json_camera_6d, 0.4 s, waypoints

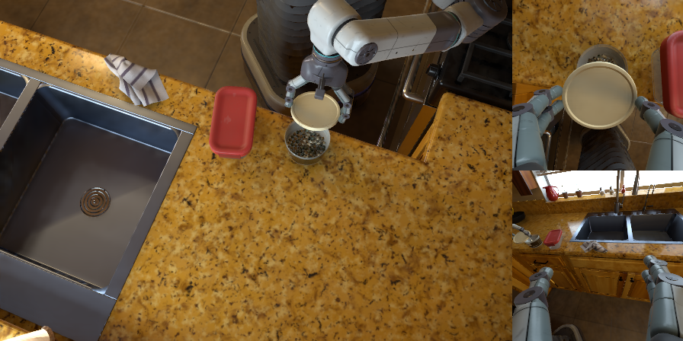R -300 -651 1193, -10 99 13, -98 -12 16, 126, tips 0 -75 146, 12 74 147, -12 74 147. L 133 -137 1149, -3 57 82, -97 -23 12, 103, tips 0 63 145, 12 -57 146, -12 -57 146. Camera 1151, -4 -34 -94
{"right": {"position": [-0.300, -0.651, 1.193], "rotation": [-0.169, 0.114, -0.979, -0.980, -0.124, 0.155], "gripper": 0.126, "thumb": [0.000, -0.075, 0.146], "index": [0.012, 0.074, 0.147], "middle": [-0.012, 0.074, 0.147]}, "left": {"position": [0.133, -0.137, 1.149], "rotation": [-0.257, 0.788, -0.560, -0.966, -0.228, 0.124], "gripper": 0.103, "thumb": [0.000, 0.063, 0.145], "index": [0.012, -0.057, 0.146], "middle": [-0.012, -0.057, 0.146]}}

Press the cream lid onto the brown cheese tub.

{"right": {"position": [-0.301, -0.650, 1.193], "rotation": [-0.169, 0.113, -0.979, -0.980, -0.124, 0.155], "gripper": 0.126, "thumb": [0.000, -0.075, 0.146], "index": [0.012, 0.074, 0.147], "middle": [-0.012, 0.074, 0.147]}, "left": {"position": [0.122, -0.104, 1.155], "rotation": [-0.264, 0.825, -0.500, -0.964, -0.232, 0.127], "gripper": 0.088, "thumb": [0.000, 0.044, 0.146], "index": [0.012, -0.042, 0.147], "middle": [-0.012, -0.042, 0.147]}}
